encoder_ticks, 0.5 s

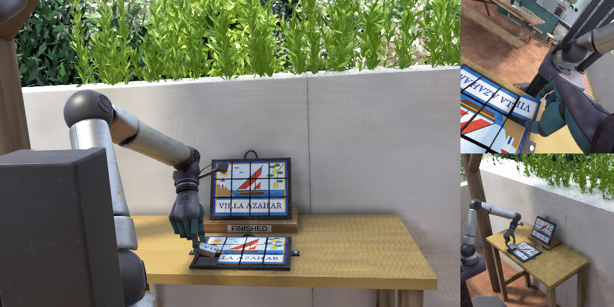R joints -30 36 -45 94 4 97 162, 394 -74 53, -7 -17 -98, -100 -3 8, 32, tips 16 13 124, 15 76 125, 7 45 63, -10 43 56, -22 42 51. Torso joints 532. Base. Camera -634 -350 500, 96 17 -20, 16 -98 -6
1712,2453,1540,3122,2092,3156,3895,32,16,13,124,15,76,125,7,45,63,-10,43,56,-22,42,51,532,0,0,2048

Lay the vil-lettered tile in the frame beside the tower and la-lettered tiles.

1718,2469,1547,3134,2105,3131,3892,17,17,37,120,17,55,120,7,45,63,-10,43,56,-21,41,52,532,0,0,2048
